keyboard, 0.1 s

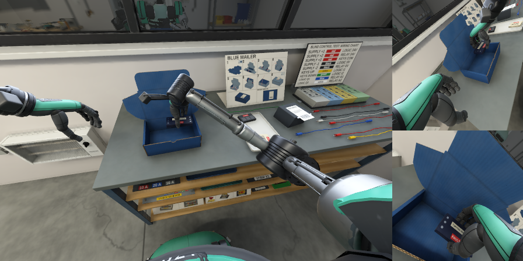R -76 373 426, 1 100 -1, -22 1 98, 47, tips 16 13 124, 20 75 125, 4 74 125, -13 73 122, -27 70 109. L -346 309 295, 12 99 -5, -39 0 -92, 50, tips 15 -15 125, 21 -80 125, 4 -80 125, -12 -80 122, -27 -82 109. Base. Head -12 41. Camera 497, 1 72 70, 100 -2 0

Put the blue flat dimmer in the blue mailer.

R> a20 f5 s5 x15
